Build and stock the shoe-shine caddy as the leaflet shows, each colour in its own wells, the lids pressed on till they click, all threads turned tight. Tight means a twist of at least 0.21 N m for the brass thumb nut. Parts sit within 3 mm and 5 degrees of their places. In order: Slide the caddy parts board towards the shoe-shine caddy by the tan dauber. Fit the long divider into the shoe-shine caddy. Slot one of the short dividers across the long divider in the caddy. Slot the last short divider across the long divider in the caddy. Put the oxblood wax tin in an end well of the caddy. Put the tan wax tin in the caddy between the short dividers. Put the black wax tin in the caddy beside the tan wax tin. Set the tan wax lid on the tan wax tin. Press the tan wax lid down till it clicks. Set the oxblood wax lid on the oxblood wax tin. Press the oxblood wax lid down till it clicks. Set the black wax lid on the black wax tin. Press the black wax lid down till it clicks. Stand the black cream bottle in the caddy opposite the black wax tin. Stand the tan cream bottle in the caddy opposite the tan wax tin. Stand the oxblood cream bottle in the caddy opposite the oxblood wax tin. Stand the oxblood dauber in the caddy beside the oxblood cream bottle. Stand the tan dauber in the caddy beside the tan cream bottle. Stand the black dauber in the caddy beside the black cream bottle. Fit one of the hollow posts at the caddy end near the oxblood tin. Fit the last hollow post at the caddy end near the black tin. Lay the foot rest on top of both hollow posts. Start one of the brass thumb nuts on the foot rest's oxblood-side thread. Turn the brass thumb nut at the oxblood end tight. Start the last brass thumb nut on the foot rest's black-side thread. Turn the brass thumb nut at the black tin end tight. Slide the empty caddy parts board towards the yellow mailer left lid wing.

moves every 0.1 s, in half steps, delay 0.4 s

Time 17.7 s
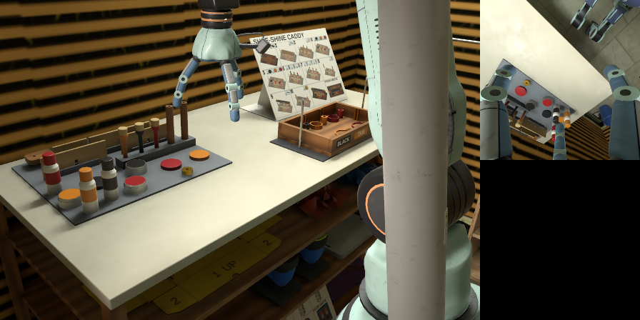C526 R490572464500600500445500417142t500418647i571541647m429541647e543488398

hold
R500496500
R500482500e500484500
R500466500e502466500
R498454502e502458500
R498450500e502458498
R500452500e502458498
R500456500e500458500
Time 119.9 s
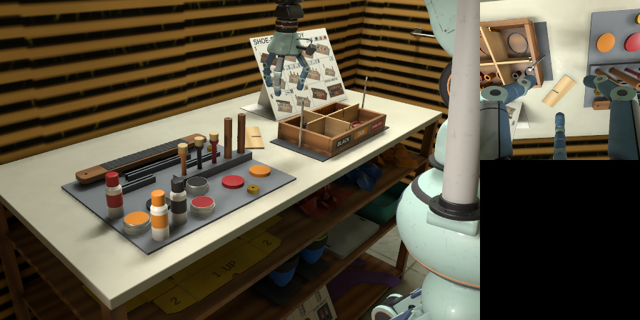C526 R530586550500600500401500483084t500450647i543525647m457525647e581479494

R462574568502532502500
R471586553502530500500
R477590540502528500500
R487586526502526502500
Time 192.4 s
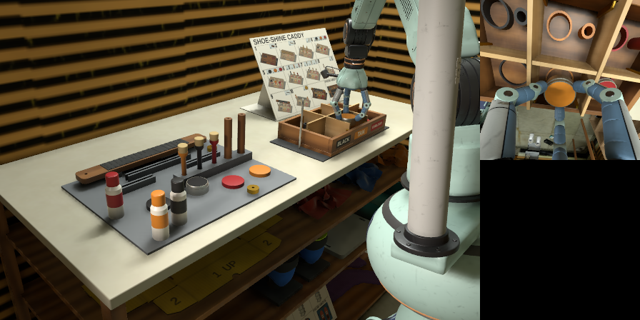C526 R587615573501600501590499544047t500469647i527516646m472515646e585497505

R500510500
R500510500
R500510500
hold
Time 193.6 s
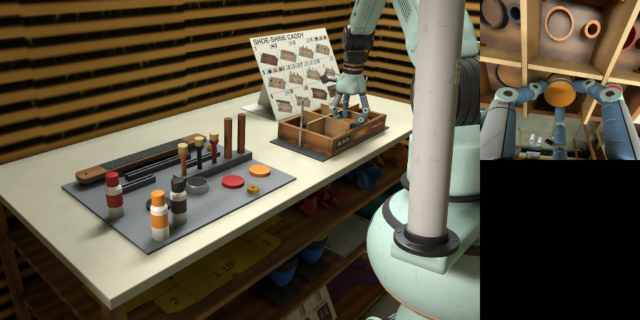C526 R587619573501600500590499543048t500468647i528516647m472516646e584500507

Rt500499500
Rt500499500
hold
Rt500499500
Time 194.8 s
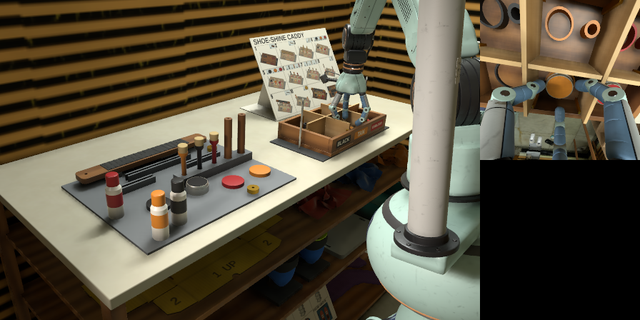C526 R587618573501600500590499543055t500464647i530518647m469517646e584499507

R453474419500468500500
R447482409498466500500
R444486407498466500500
R441488408500464502500
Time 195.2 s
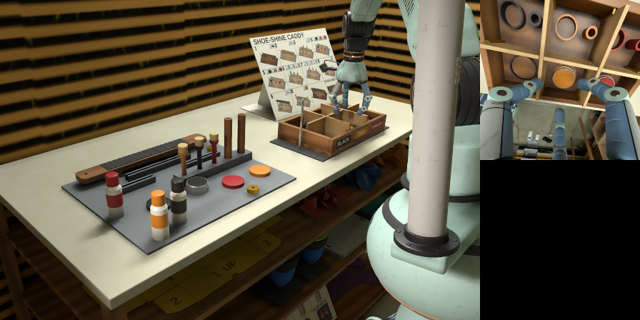C526 R585609569501600500588499547063t500460647i534520647m466519646e583492500

R439488410500464502500
R437488411498466500500
R432488414498466500500
R429488418498464502500
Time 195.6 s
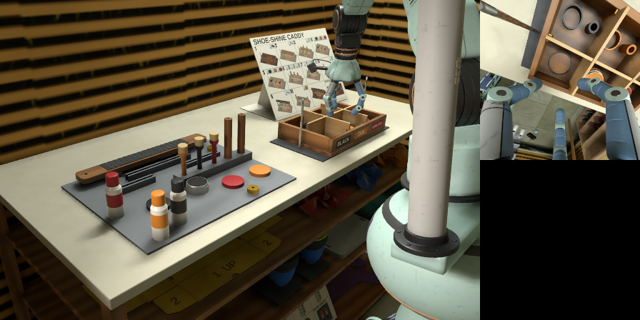C526 R573604550502600501574498567064t500460647i534520647m466520646e578481487

R426488422498464502500
R422488425498466502500
R418488430498466502500
R414488433498464502500
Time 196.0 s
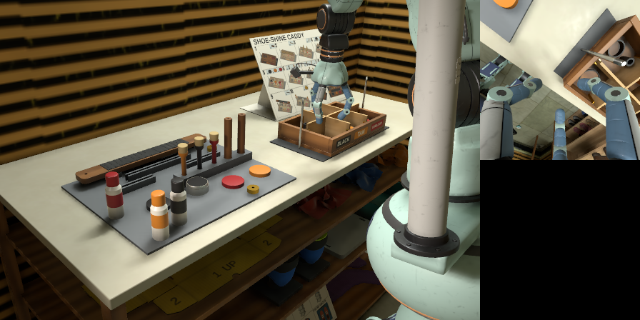C526 R559601531501600502553498585064t500460647i534520647m466520646e574474473

R411488437498466502500
R406488442498466500500
R405490448500466500500
R402492451500464502500
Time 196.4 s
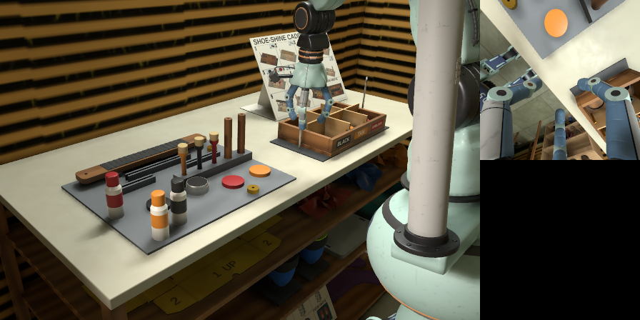C526 R545599516501600501531499595064t500460647i534520647m465520646e571471464

R399496453498464502500
R399502457498466502500
R398512459498466502500
R399522463498464502500
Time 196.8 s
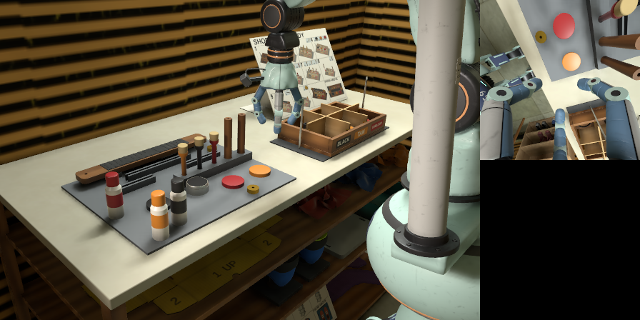C526 R522596501501600502502498600064t500460647i534520647m465520646e566471459

R405538466500464502500
R412552472500466502500
R431562480500470502500
R450568486500472502500
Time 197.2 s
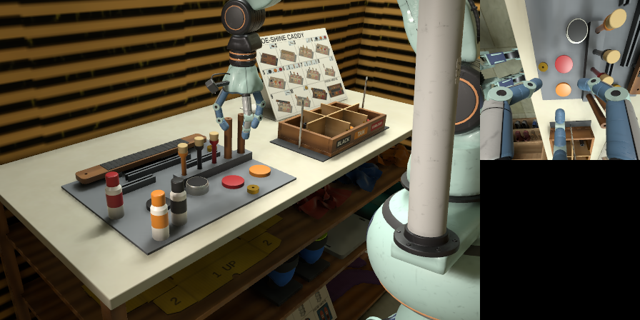C526 R500597491501600501475499597064t500460647i534520647m465520646e556475459

R469564492500476502500
R483556494500482502500
R492544498500490502500
R498532500500496502500
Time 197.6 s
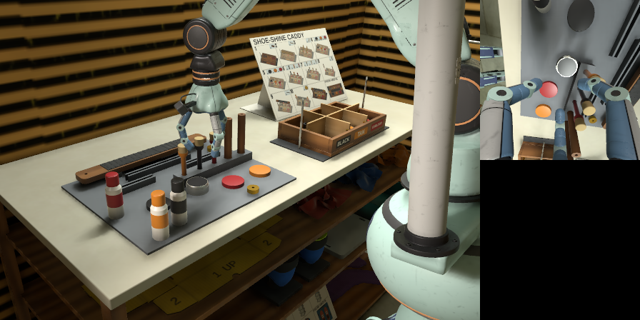C526 R482607485501600501451500587064t500460647i534520647m466520646e541485461

R500518500
hold
hold
hold
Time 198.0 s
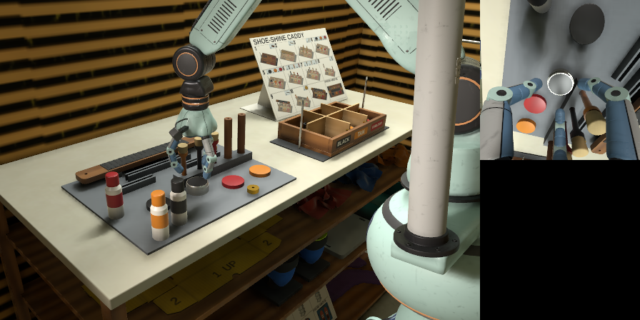C526 R477618483500600500440500580064t500460647i534520647m466520646e532492463

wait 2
R500514500
R500526502
R500526502
R500520500
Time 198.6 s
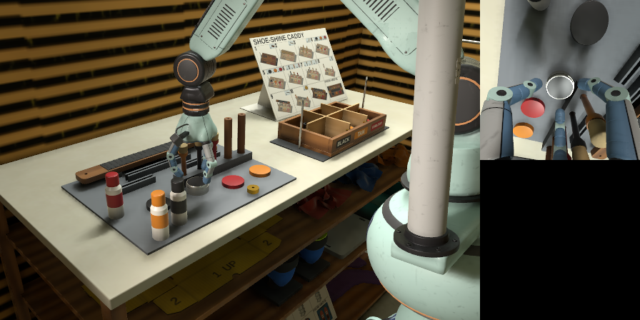C526 R477622483500600500439500579064t500460647i534520647m466520646e532493463

hold
R500504500
hold
Rt500505500i496497500m504498500
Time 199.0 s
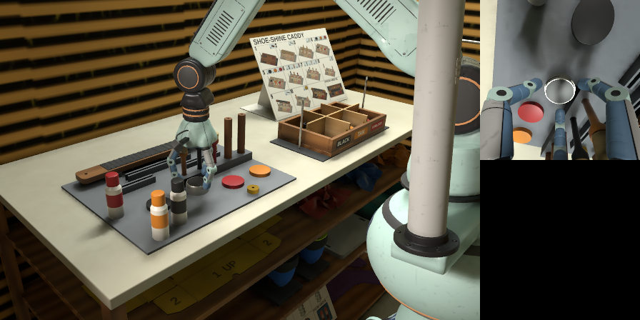C526 R477626483500600500439500579064t500460647i534520647m466520646e530496464

hold
Rt500505500i496497500m504498500
Rt500505500i496498500m504497500
Rt500505500i496498500m504497500
Rt500505500i496498500m504497500
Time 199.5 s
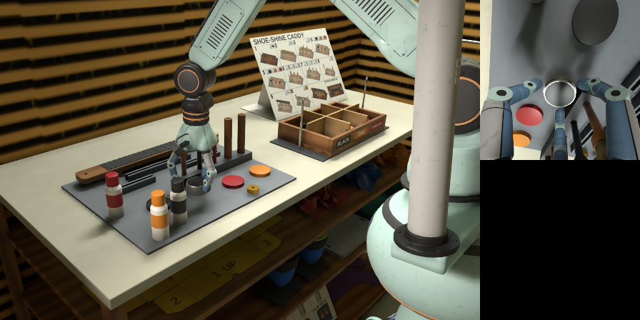C526 R477627483500600500439500579063t500461647i534520647m466520646e529497464

Rt500501500i496498500m504498500
Rt500503499i497498499m503498499
Rt500506498i493496498m507496498
Rt500508498i491495497m508495497
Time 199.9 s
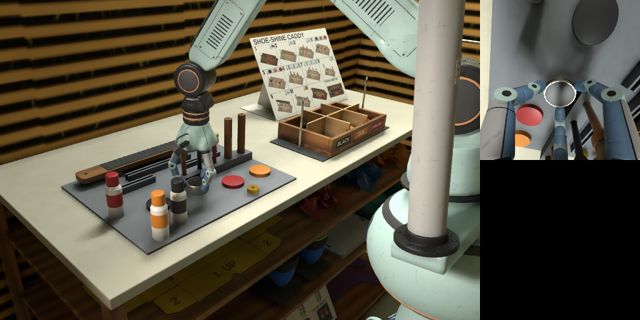C526 R477627483500600500439500579050t500467647i529517647m471517646e529497464

Rt500507498
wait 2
R500480500
R502462500
R512456502
R525458505500498500500
R554470513500494500500
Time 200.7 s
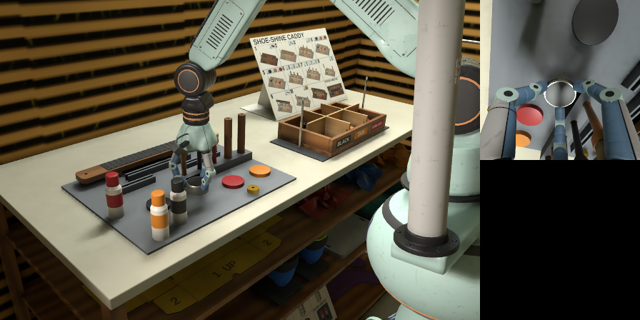C526 R477627483500600500439500579047t500469647i527516647m472516646e529497464

R585482522500492498500
R601488527500492498500
R606490530500490500500
R604490532500490500500
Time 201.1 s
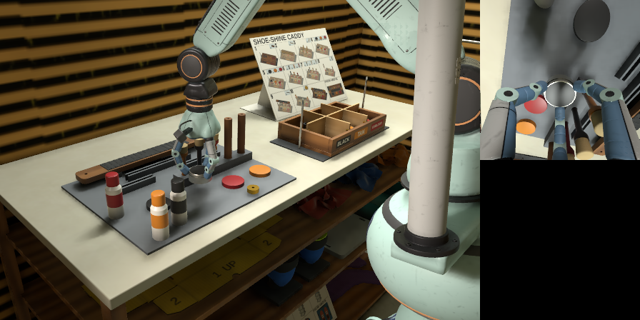C526 R480619484499600500439499579047t500469647i527516647m472516646e534491463

R605490536500492498500
R603492544500490498500
R600492549500490498500
R595490556500490498500
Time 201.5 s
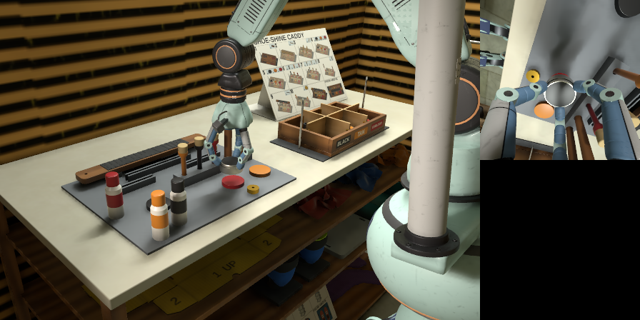C526 R497616489499600500434499576047t500469647i527516647m472516646e546482465

R591490562500490498500
R584490568500492498500
R579492573500492498500
R575492583500490498500i492494497m508496497
